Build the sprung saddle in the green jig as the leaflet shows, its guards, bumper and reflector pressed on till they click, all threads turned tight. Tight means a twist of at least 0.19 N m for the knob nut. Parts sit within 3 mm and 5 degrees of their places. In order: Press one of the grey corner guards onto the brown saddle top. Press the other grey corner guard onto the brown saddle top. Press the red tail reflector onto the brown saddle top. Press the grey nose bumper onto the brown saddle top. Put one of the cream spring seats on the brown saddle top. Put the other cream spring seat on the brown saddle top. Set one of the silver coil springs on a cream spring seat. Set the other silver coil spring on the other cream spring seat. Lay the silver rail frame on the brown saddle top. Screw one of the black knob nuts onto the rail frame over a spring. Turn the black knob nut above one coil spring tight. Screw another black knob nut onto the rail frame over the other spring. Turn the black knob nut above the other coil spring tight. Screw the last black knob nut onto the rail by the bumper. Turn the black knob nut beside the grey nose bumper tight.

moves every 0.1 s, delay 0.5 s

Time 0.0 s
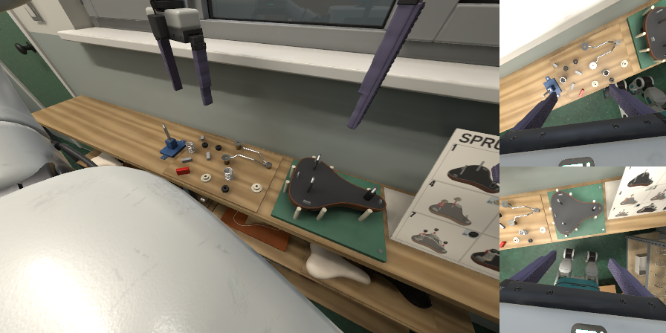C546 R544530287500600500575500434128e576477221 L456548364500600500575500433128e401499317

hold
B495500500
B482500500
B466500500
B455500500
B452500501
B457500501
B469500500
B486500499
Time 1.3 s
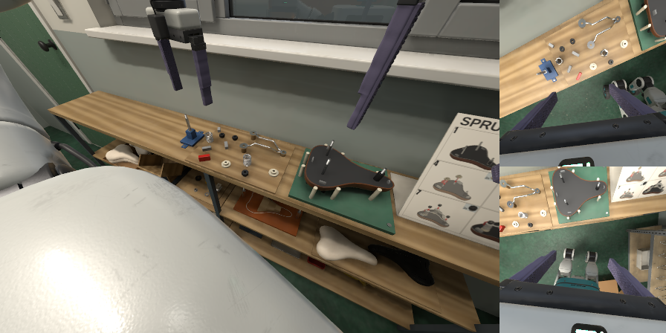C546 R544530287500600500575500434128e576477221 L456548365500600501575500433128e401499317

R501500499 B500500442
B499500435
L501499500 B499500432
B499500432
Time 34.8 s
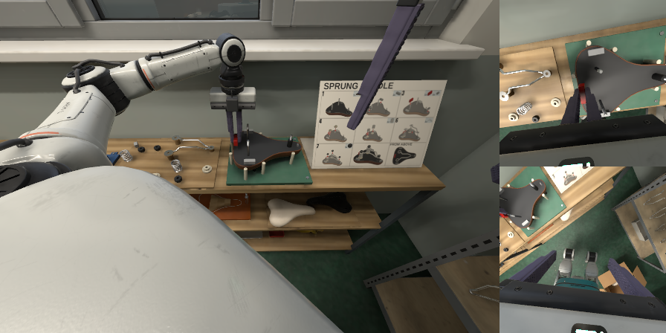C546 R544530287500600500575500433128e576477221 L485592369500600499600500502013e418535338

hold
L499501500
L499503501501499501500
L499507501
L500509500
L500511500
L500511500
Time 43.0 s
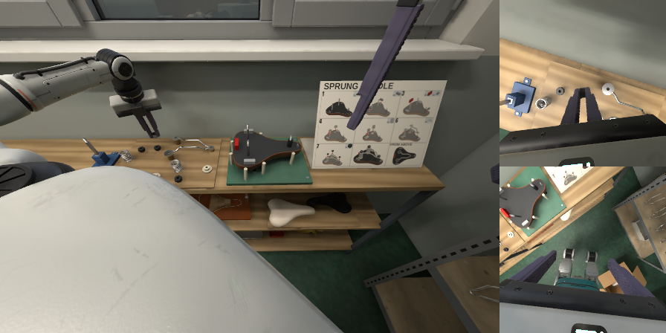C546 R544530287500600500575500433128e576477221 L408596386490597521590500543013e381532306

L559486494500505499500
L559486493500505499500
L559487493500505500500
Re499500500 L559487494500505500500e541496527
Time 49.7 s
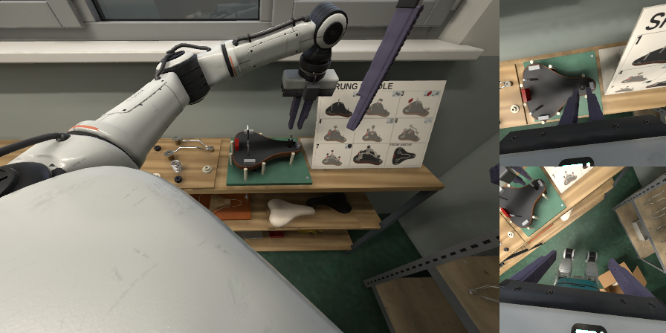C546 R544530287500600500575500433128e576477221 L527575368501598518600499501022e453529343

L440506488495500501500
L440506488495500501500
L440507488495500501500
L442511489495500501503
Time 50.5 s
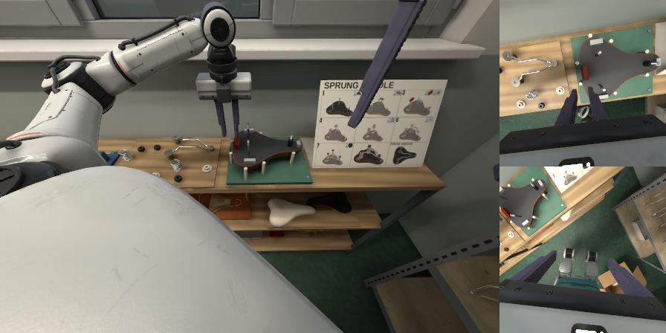C546 R544529287500600500575500433128e576477221 L474578358501600506600499501026e403533329

L499542500
L500526500
L500512500
hold
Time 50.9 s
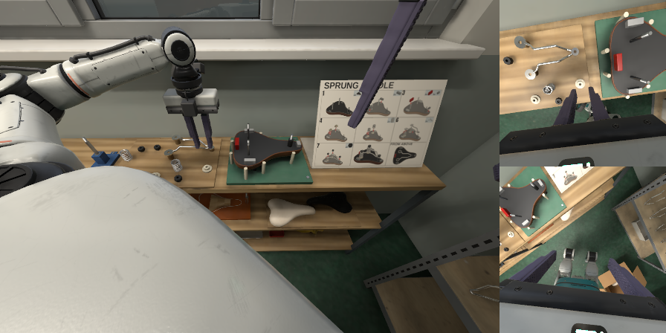C546 R544529287500600500575500433128e576477221 L457592355501600501600499501029e391533319

L500500500
hold
hold
L500503499
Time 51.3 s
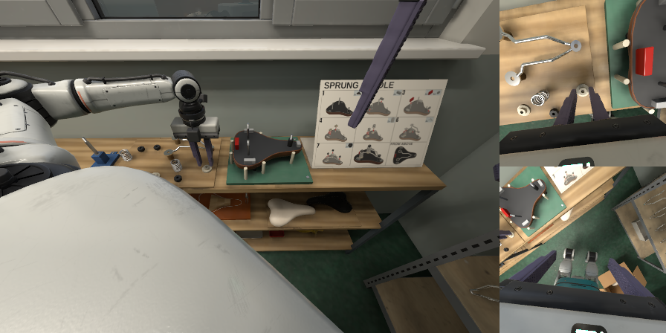C546 R544529287500600500575500433128e576477221 L456608355500600500600500501029e391534319

L500505498500499499500
L500506498
L500506499
L500504500
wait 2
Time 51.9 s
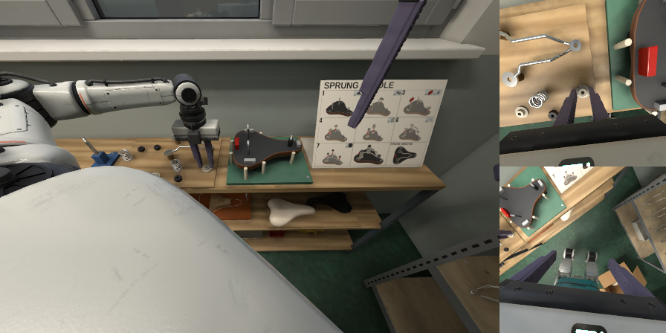C546 R544529287500600500575500433128e576477221 L456609355500600500600500501029e391534319

L501500501500500500470
hold
L500500500
hold
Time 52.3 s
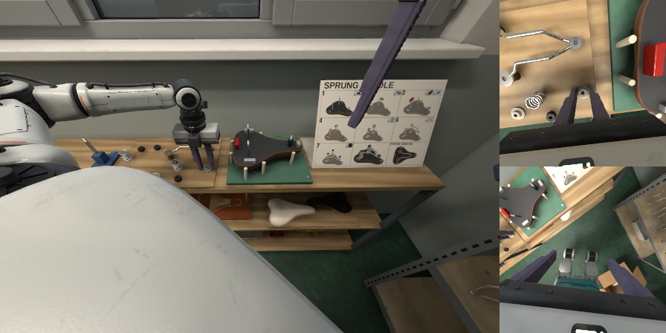C546 R544529287500600500575500433128e576477221 L456611354501600500600499502029e390534319

hold
hold
L502491500
L506480501
L517469501
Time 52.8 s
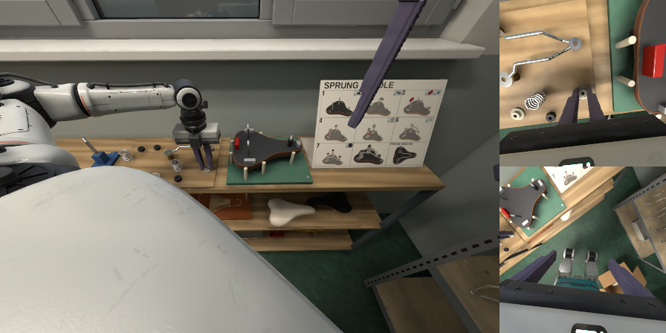C546 R544529287500600500575500433128e576477221 L457611354501600500600499502019e391534319

L529461502
L538457504e531501528
Re501498500 L542458505e538496530
L543459504
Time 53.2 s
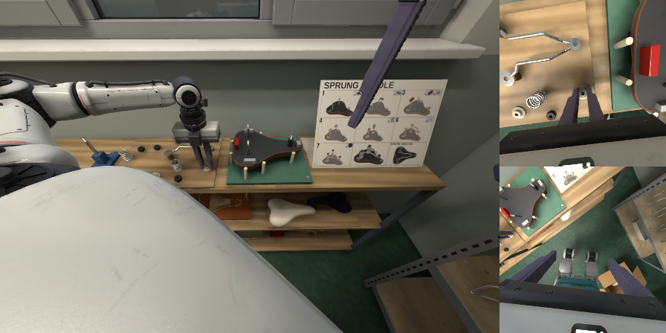C546 R544529287500600500575500433128e576477221 L458606355501600500600499502019e391534319

L543460504
L544468504
L541480504500500500500
L525499502
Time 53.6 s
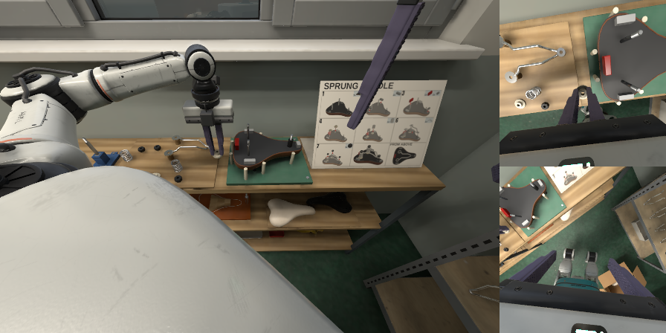C546 R544530287500600500575500433128e576477221 L473589356501600500600499502019e404535330

L509512501
L501512501
hold
hold
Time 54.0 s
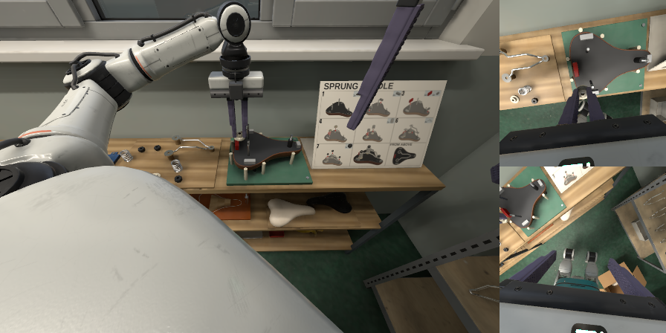C546 R544530287500600500575500433128e576477221 L494575358500600499600500502019e423532340

hold
hold
hold
hold
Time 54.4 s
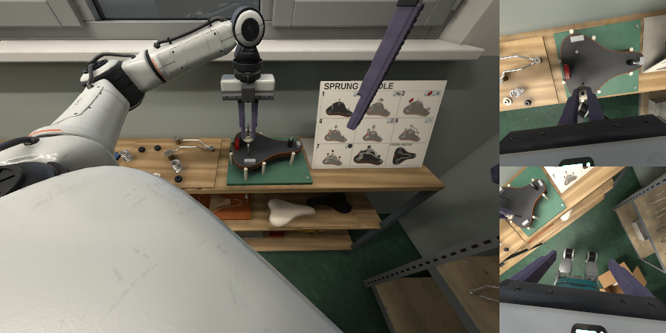C546 R544530287500600500575500433128e576477221 L495578358501600499600499502019e425533340

L500502500
L500504500499500501500
L500507500
L500511500
L500518500
L500525500e495504499
L500528500
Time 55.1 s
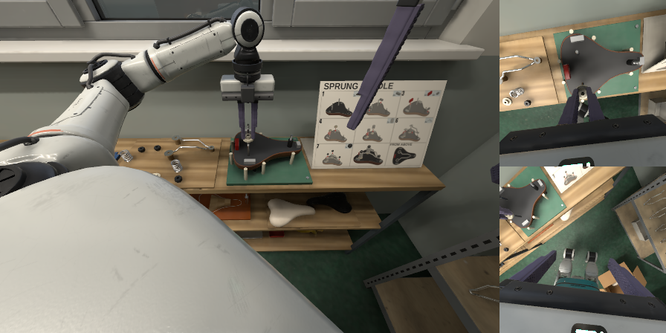C546 R544530287500600500575500433128e576477221 L495579358500600499600500502019e425533340

L500527500
L500521500
L500513500
hold
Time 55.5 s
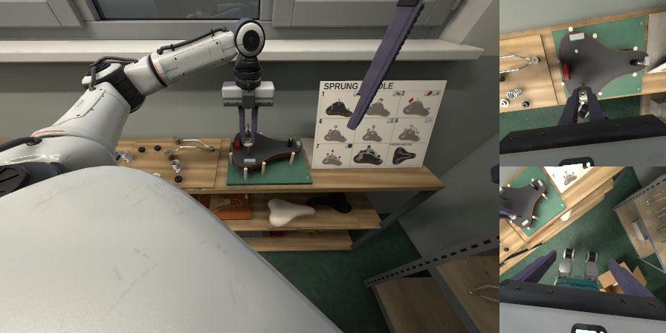C546 R544530287500600500575500433128e576477221 L495587358499600499600501502019e424535340

L500501500
hold
hold
L500501500500500500511
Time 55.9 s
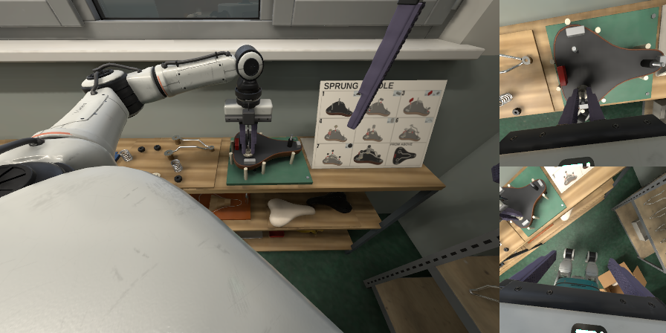C546 R544530287500600500575500433128e576477221 L495596358500600498600500502019e423538339

hold
hold
hold
hold
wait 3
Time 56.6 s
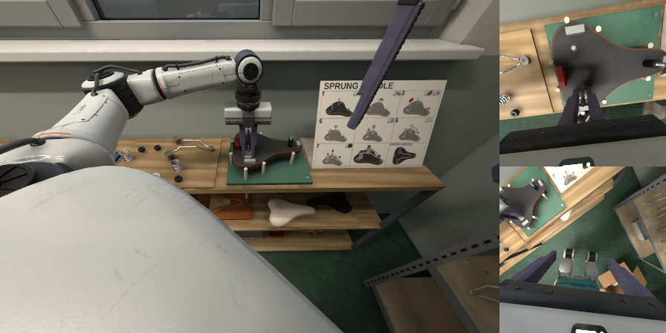C546 R544530287500600500575500433128e576477221 L495596358500600499600500502019e423538339

L500492500
L500481500
L500465500
L500453500
L496448500501500500500
L489452498e497478498
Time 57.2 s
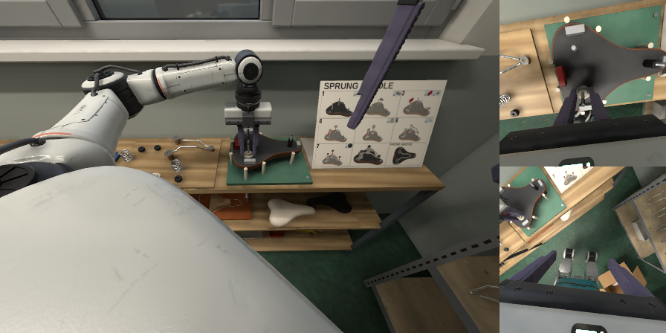C546 R544530287500600500575500433128e576477221 L495595358500600499600500502030e423537339

L471476495502500500500e477485491
L454502493502500500500e456500482
L447517492502500500500
L447522491502500501500
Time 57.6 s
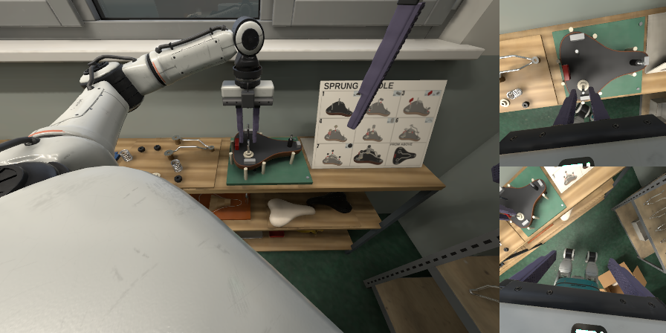C546 R544530287500600500575500433128e576477221 L494576358500600500600500502030e425532340

L448523491502500501500
L448522492502500500500
L448522492502500500500
L448522491502500501500
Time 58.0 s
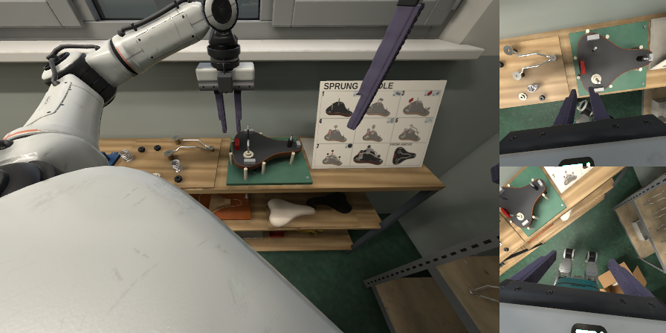C546 R544530287500600500575500433128e576477221 L476573355501600503600499502030e408530333

L448522491
L448522491501500501500
L448523491502500500500
L448523492503500500500e481503446
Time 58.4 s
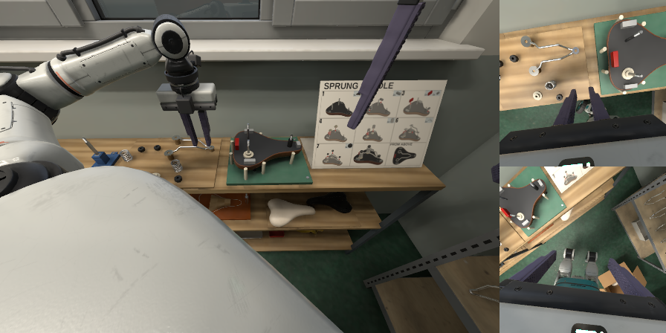C546 R544530287500600500575500433128e576477221 L453583351501600507600499502030e387534315

L453525492
L460528494502500501500
L474525496502500501500
L488518498
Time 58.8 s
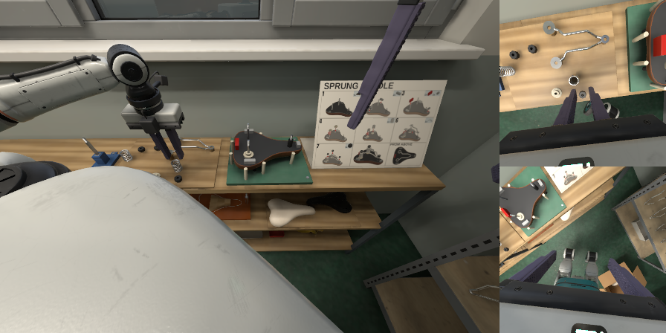C546 R544530287500600500575500433128e576477221 L430594347500600510600500502030e374533291

L496510499
hold
hold
hold
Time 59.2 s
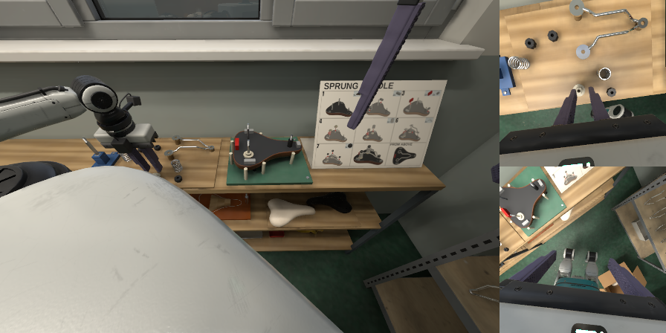C546 R544530287500600500575500433128e576477221 L412606345500599513600500501030e370534274

hold
L501503501501500500500
L501506502
L500507501501499500500e499503500
L500507500e499503499
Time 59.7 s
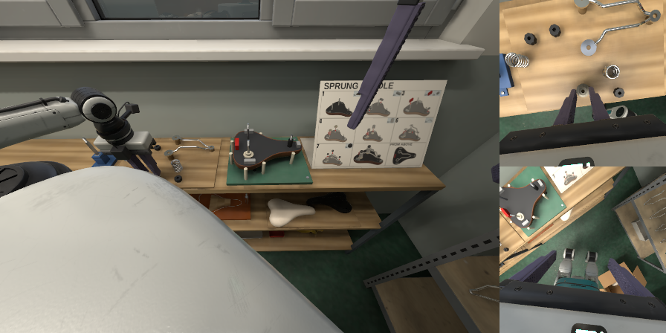C546 R544530287500600500575500433128e576477221 L412608344500599513600500502030e370534273

Le500502499
hold
hold
L500500500500500500470
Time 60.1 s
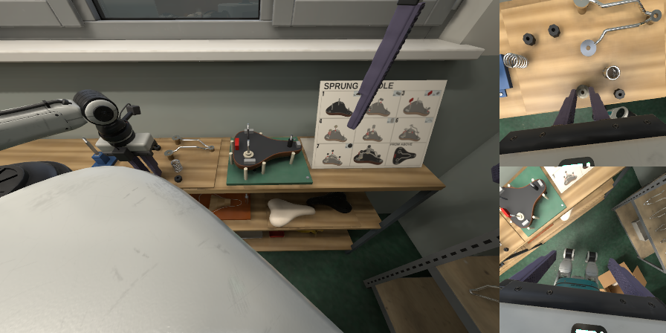C546 R544530287500600500575500433128e576477221 L412610345499599514600500502030e370534273

hold
hold
hold
hold
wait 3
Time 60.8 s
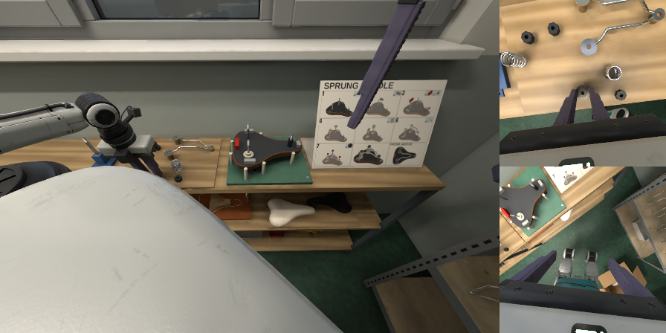C546 R544530287500600500575500433128e576477221 L412611345499599515600500502030e370535273

L500491500
L503480502
L515470507
L529465513e504501532
L542471519e509502548
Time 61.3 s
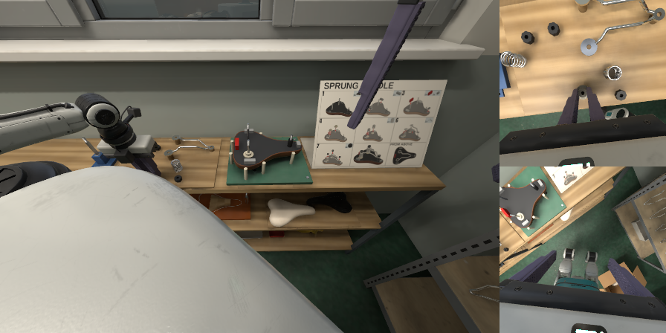C546 R544530287500600500575500433128e576477221 L412611345499599515600500502020e370535273

L551479523e516500558
L554482525e523499562
L554483525
L554483525
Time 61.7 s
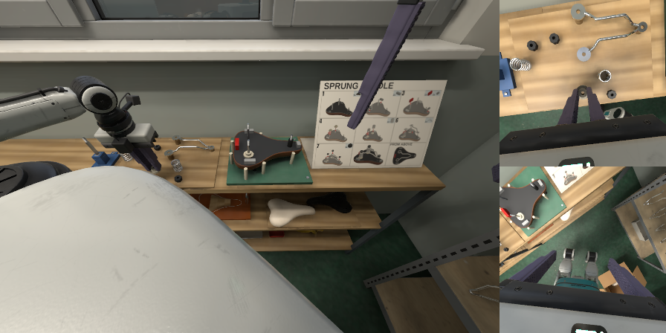C546 R544530287500600500575500434128e576477221 L418599348499599515600500502020e371534280

L554483525
L554483525
L554483524
L554483524
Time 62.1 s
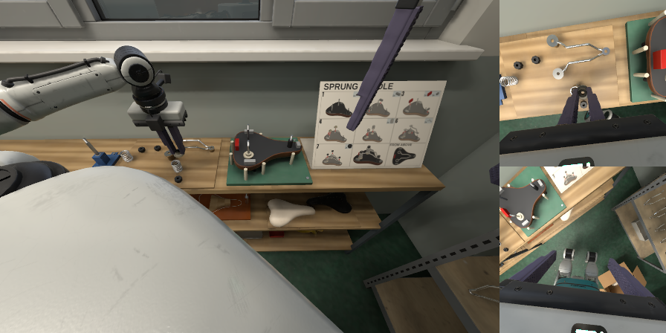C546 R544530287500600500575500433128e576477221 L442590359499599514600500503020e381534306

L554483525
L553485524
L549489522
L535499516
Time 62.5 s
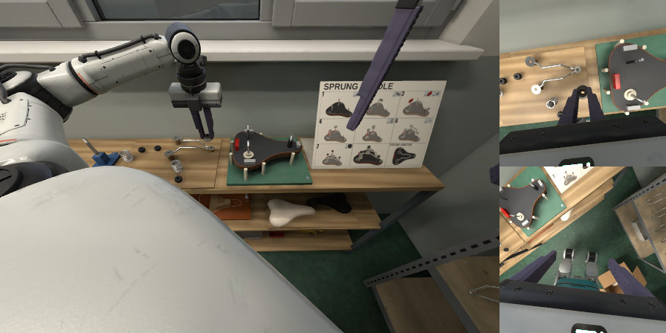C546 R544530287500600500575500433128e576477221 L466582369499599514600500503020e401533328

L519508510
L507508505
hold
hold
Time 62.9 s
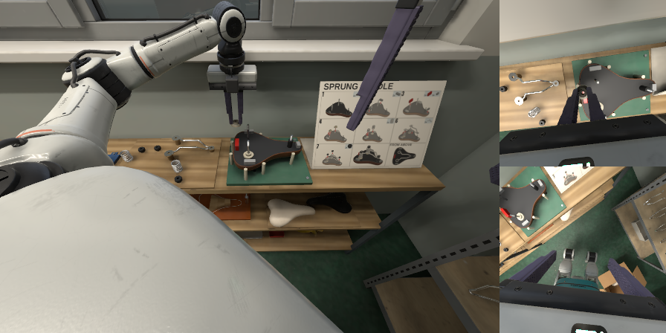C546 R544530287500600500575500433128e576477221 L489576380499599513600501503020e425531340

hold
hold
hold
hold
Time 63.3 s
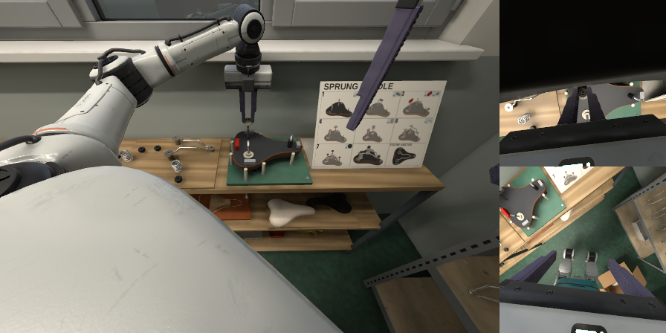C546 R544530287500600500575500433128e576477221 L494578383500599515600500503020e430532341

L500502499
L501504499e498498499
L501507499
L500510500
L499518500
L500525500
L500528500
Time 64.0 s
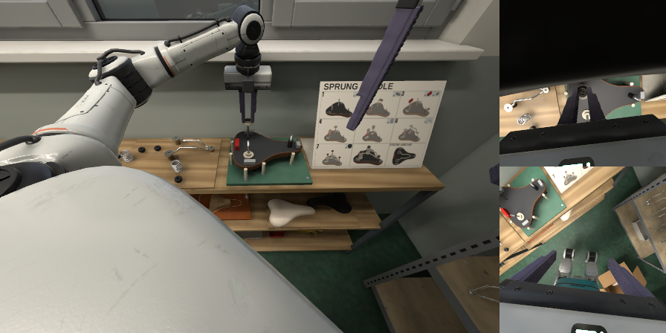C546 R544530287500600500575500433128e576477221 L495579382500599515600500502020e429531341

L500527500
L500520500
L500512500
L500506500
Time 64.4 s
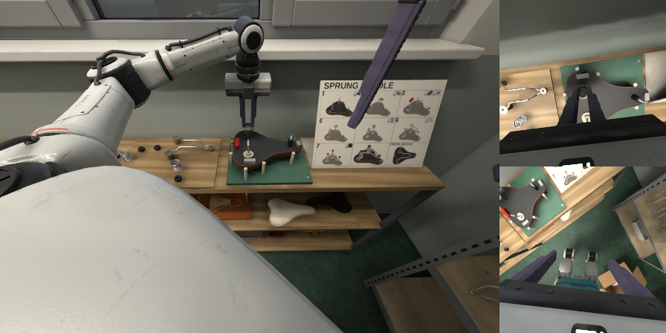C546 R544530287500600500575500433128e576477221 L494586382499599514600500503020e428533341

hold
hold
L500501500500500500510
hold
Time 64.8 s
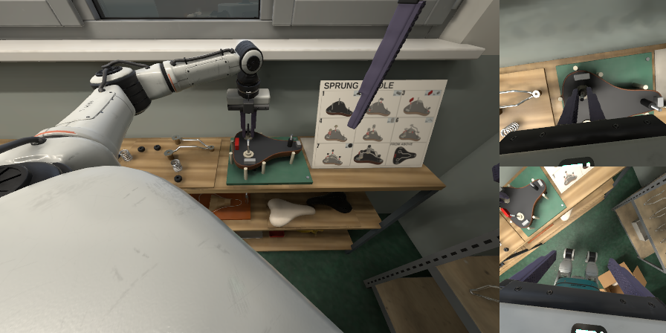C546 R544530287500600500575500433128e576477221 L494595382500599514600500502020e427536341

hold
hold
hold
hold
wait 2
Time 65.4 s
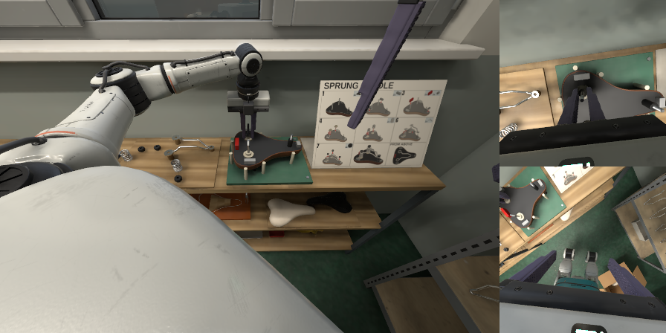C546 R544530287500600500575500433128e576477221 L494596382500599515600500502029e427537341

L500490500
L500477500
L500460500
L498448499500500500503e505481501
L491449495498500500500e500479499
L480460491497500500504
L464487486497500500500
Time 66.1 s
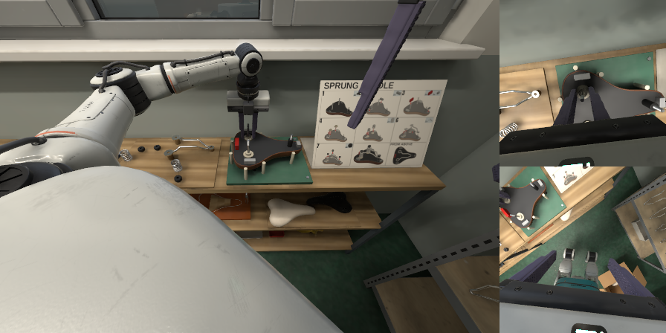C546 R544530287500600500575500433128e576477221 L494591382500599515600500503030e427535341

L452513481497500500500
L448526478497500501500
L448528478497500501504
L448528477496500500500
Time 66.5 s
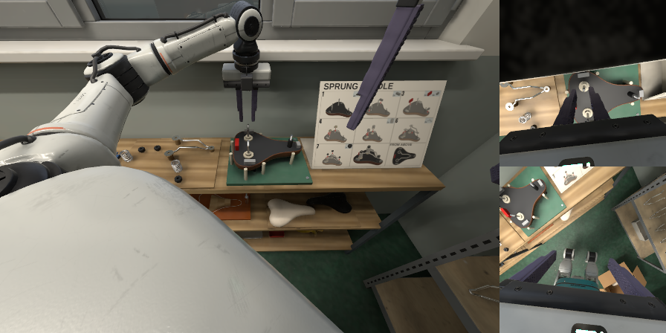C546 R544530287500600500575500433128e576477221 L491572381500599513600500502031e426528340

L448527477496500500500
L449527478496500500500
L449527478496500500503
L450527479497500500500e468499459
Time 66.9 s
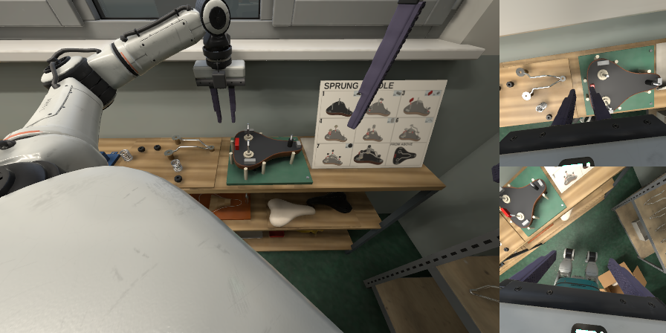C546 R544530287500600500575500434128e576477221 L471577372500600510600500502038e405532330

L454527480497500500500e475500461
L468523486497500500500e485500474
L482517492
L493509497499500501500
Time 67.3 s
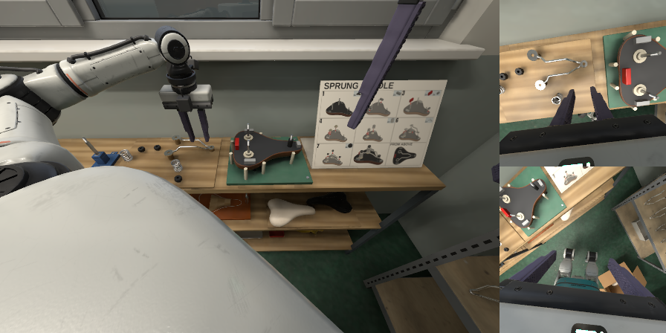C546 R544530287500600500575500433128e576477221 L448589362500600505600500502041e386533313

L498503499
hold
hold
hold
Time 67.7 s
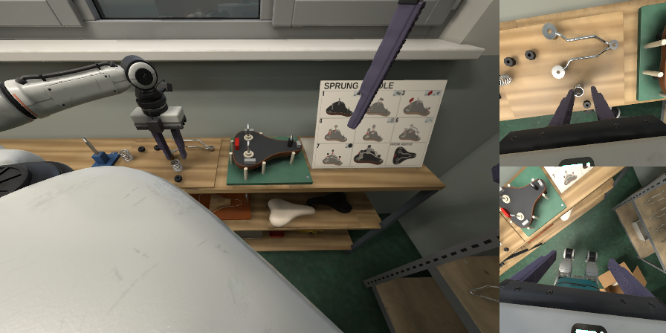C546 R544530287500600500575500433128e576477221 L431600355501600501600499502041e378533300

L500507501
L499515501
L499518501
L500516500
L500509500
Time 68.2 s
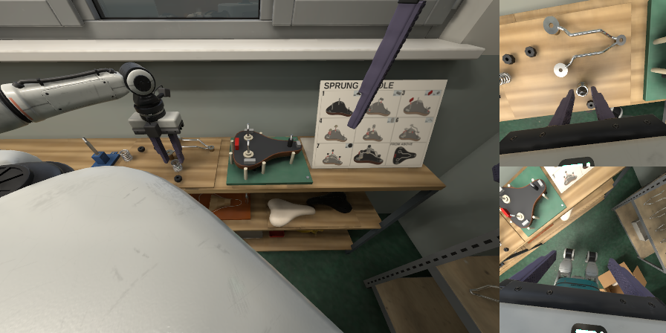C546 R544530287500600500575500433128e576477221 L430602354500600500600500502041e378533300

hold
hold
L500500500500500500460
hold
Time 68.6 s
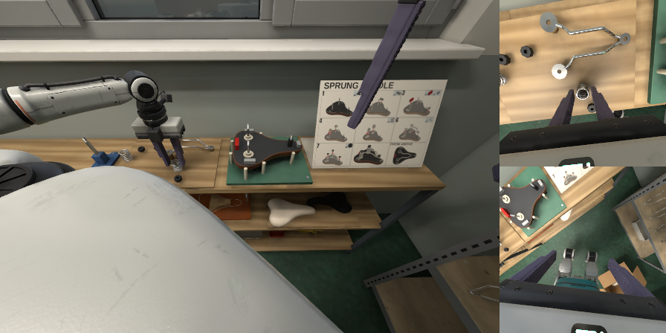C546 R544530287500600500575500433128e576477221 L430609355500600500600500502041e378532301

hold
hold
hold
hold
hold
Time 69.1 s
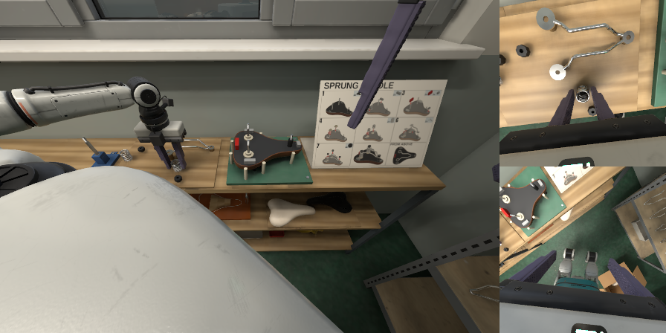C546 R544530287500600500575500433128e576477221 L429609355500600500600500502041e378532301

hold
L503492501
L508482501
L521473501
L535468501
L544468502
L549470503
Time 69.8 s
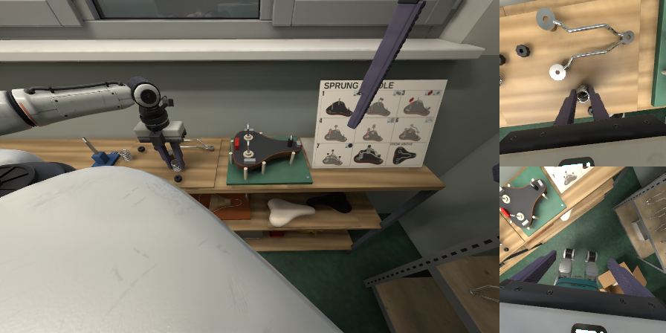C546 R544530287500600500575500433128e576477221 L429609355500600500600500502030e378532301

L551471503
L551471503
L551471503
L551471503e543493532
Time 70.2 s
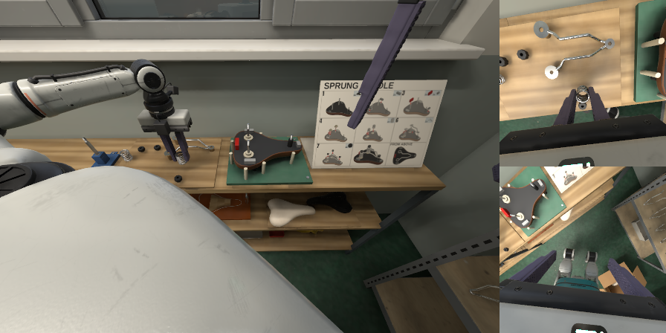C546 R544530287500600500575500433128e576477221 L444595355500600500600500502030e384533310

L551471502e545489528
L550474502e547487524
L547488503
L541506502
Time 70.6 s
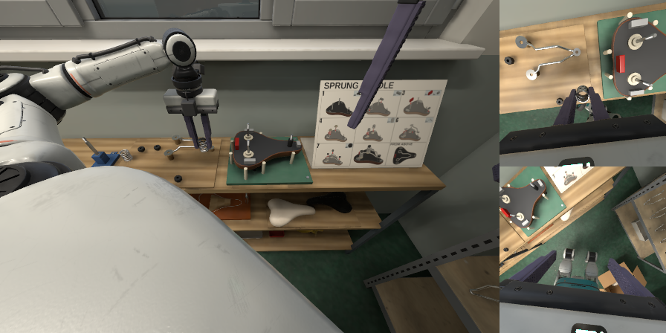C546 R544530287500600500575500433128e576477221 L464583357500600500600500502030e400533328

L524529501
L508543501
L500539501
L499525500
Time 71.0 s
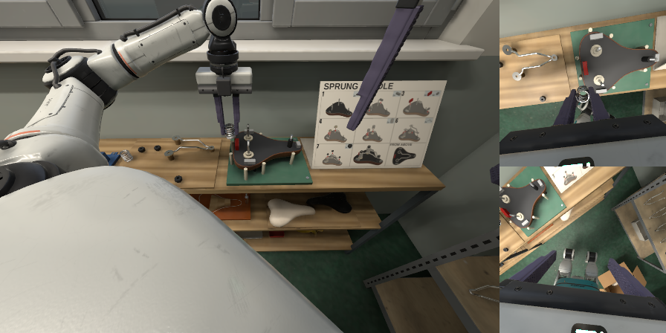C546 R544530287500600500575500433128e576477221 L486572358499600500600501502030e421529339

L499511500
L499503500
hold
hold
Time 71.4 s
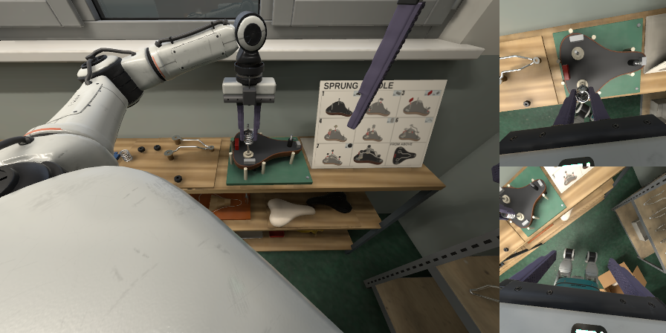C546 R544530287500600500575500433128e576477221 L495585358499600500600501502030e424533340

hold
hold
hold
L500501499
